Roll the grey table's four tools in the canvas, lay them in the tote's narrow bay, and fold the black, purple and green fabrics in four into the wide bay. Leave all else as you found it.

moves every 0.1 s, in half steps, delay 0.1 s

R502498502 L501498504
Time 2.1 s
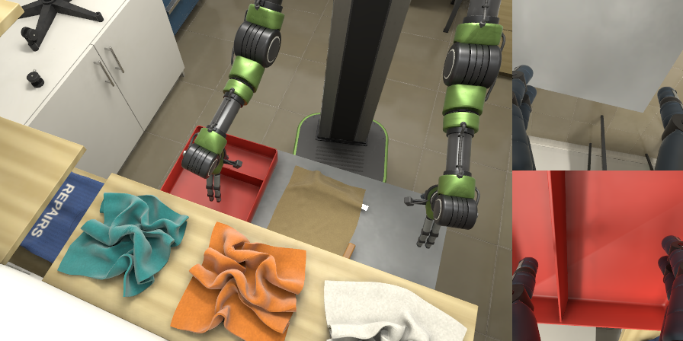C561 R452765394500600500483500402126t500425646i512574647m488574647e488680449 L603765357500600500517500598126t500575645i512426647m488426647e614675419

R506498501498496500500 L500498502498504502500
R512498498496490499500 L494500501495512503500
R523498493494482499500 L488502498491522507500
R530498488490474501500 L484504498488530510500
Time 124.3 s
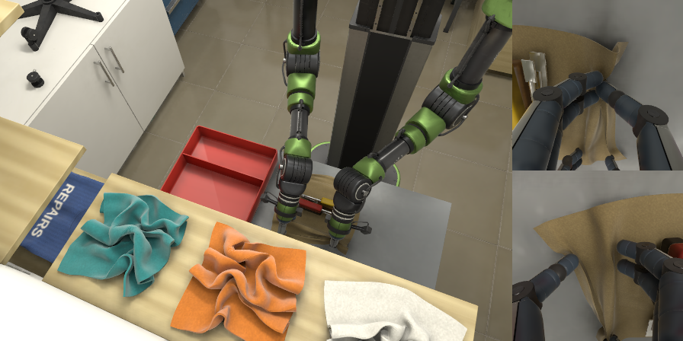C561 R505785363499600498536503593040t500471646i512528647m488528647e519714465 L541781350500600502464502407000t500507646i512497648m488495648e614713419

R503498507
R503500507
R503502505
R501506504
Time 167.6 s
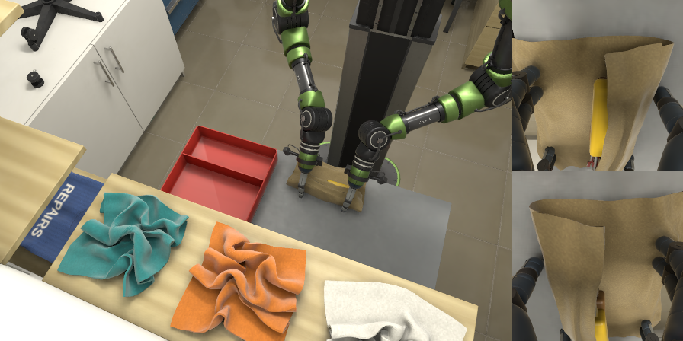C561 R523788405503600494536505593117t500432645i512567647m488567646e510704504 L557788392491600498464495407118t500568645i512433647m488433647e647710433

R503484507492500503500t500500501i500499500m500499500 L503486507495500503500t500499500i500499500m500499500
R501486506492502503500t500499500i500499500m500501500 L503486505495500503500t500497501i500502501m500502501
R502486502492502503500m500501500 L501486504493500503500t500494501i500504501m500504501
R502486502492500503500m500501500 L501486504492500503500t500492501i500507501m500507501
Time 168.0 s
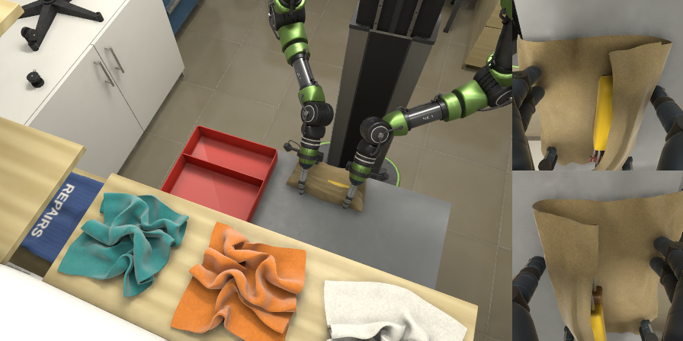C561 R523786406501599488536511593114t500434646i512565647m488565647e507703507 L557786393490599495465492407113t500564646i512434647m488434647e650709433

R502488502491500505500t500501500i500499500m500499500 L501488504492500503500t500501499i500500499m500500499
R501490506489500504500t500501500i500499500m500500499 L503490505490498502500t500503499
R501490506487502504500i500499500m500501500 L503492507487498504500t500499500i500500499m500500499
R503490508487502504500t500504501i500497501m500497501 L503492508487498504500t500502499i500498499m500498499
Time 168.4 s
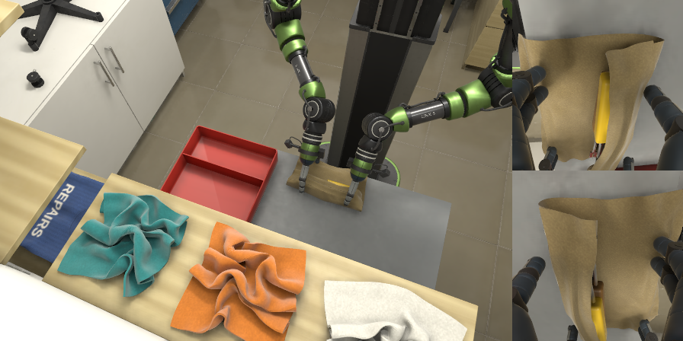C561 R523783406499598483536517592114t500434646i512565647m488565647e503701508 L558784393488599490465486407107t500561646i512438647m488437647e652709431

R503492508487500506500t500502500i500498500m500497500 L503494508487500504500t500498500i500502500m500502500
R505494509487500506500t500503501m500496501 L503494508487500504500t500501499i500502500m500502500
R505494507487500506500t500502499i500498499m500498499 L503494508487500506500t500499500i500502500m500502500
R505494509487500504500t500501500i500499500m500499500 L503494508487498506500t500495501i500504501m500504501
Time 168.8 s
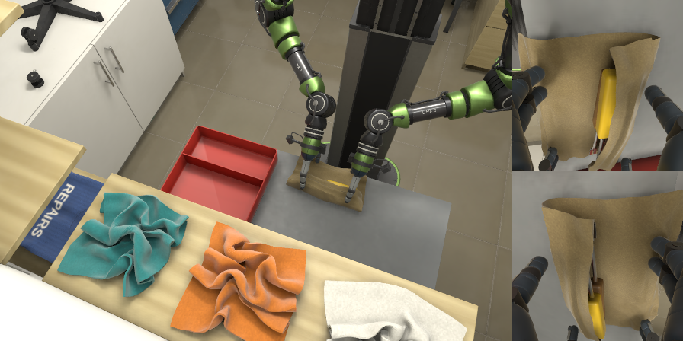C561 R523782407495597475536525590109t500436646i512562647m488562647e497700509 L558782395486597482466478409105t500560646i512438647m488438647e654708429

R502496510490500502500t500505501i500497501m500497501 L503494508489500504500t500496500i500504500m500504500
R502498510492500503500t500504500i500495500m500495500 L505496509492500503500t500497499
R504498511493500503500t500503500i500497500m500498500 L504496511492500503500t500498499i500503499m500503499
R504498511493502503500t500500499 L504498511492498503500t500497499i500503499m500503499
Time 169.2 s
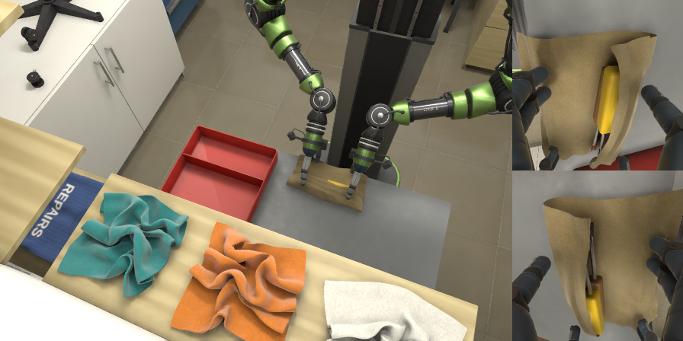C561 R524781409493595468535532588102t500440646i512560647m488560647e490698507 L558781396483595475467470410097t500557646i512443647m488443647e656707426

R504498511493502503500t500503499i500496499m500497499 L504498511491498505500t500496500i500504500m500504500
R504498511492500503500i500496500 L504498511491500505500t500496500i500505500m500505500
R504498511492500503500t500504500i500496500m500493500 L505498509489500504500t500498500i500502500m500502500
R504500511492500503500t500505500i500495500m500495500 L504498511490500502500t500495500i500504500m500504500
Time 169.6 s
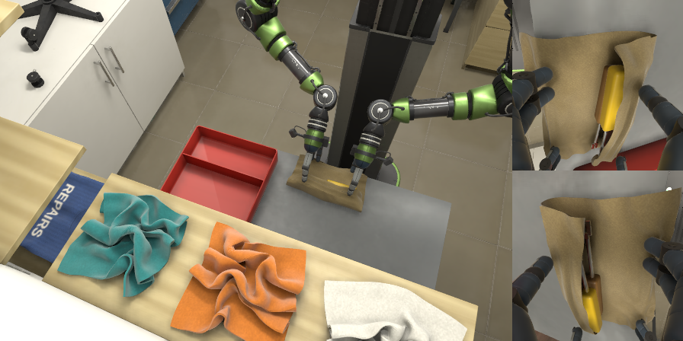C561 R525781411491593464535536586095t500444645i512555646m488556646e483698503 L559781398481593469469465412089t500553646i512447647m488447647e656707422

R504500511492500503500t500506500i500495500m500494500 L504498511492498503500t500495500i500505500m500505500
R504500511492500503500i500495500m500495500 L504498511493500503500t500495500
R504500511493500503500t500505500i500495500m500495500 L504500511493500503500t500495500i500505500m500505500
R504500511493502503500t500505500i500495500m500495500 L504500511492500503500t500495500i500505500m500505500
